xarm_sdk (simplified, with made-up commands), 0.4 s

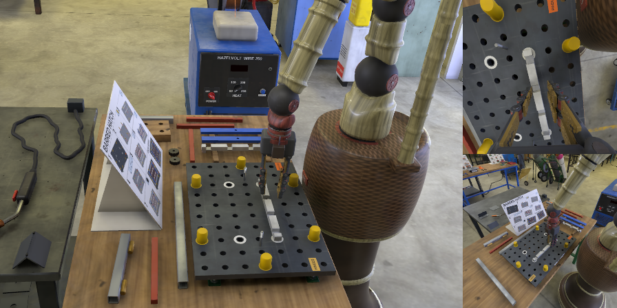R 369 213 94, 0 1 -100, -99 16 0, 36. Base. Camera 694 1383 933, -14 -84 -52, -99 12 7
arm.set_servo_cartesian([369.3, 212.8, 94.1, 179.8, 0.4, -99.3])
arm.set_gripper_position(231)
base.move(0.0, 0.0, 0.0)

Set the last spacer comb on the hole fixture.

arm.set_servo_cartesian([351.4, 141.3, 94.8, 179.7, -0.3, -116.5])
arm.set_gripper_position(235)
base.move(-0.1, 0.0, 0.0)
